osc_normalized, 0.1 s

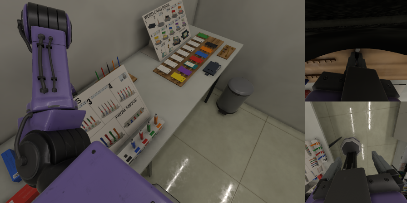R 380 -188 416, 0 0 -100, 0 -100 0, 94. L 226 660 21, 0 0 -100, 95 -30 0, 11. Base. Head 36 54. Camera 109 43 674, 48 35 -81, 59 -81 0

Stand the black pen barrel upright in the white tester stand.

[0.000, 0.000, 0.000, 0.000, 0.000, 0.000, -1.00, -0.005, -0.004, 0.088, 0.000, 0.000, -0.028, 1.00, 0.000, 0.000, 0.000, 0.000, 0.000]
